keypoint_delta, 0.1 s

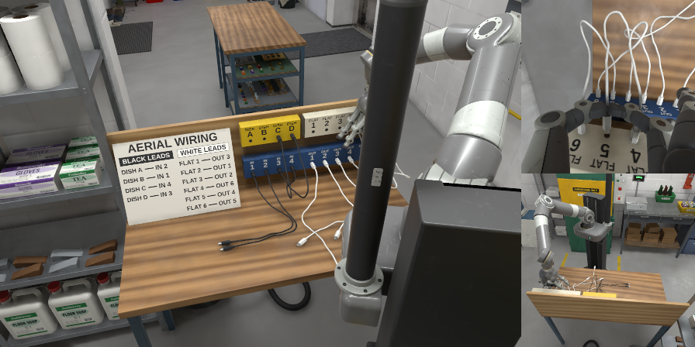R 369 725 1199, 11 99 7, -97 12 -22, 0, tips 0 -14 158, 30 116 164, 0 9 160, -30 114 166. Base. Camera 944, -3 59 80, 100 4 0

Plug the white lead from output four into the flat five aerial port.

R496499509504500488504500488t500504498m500495497r500505495 B500500500
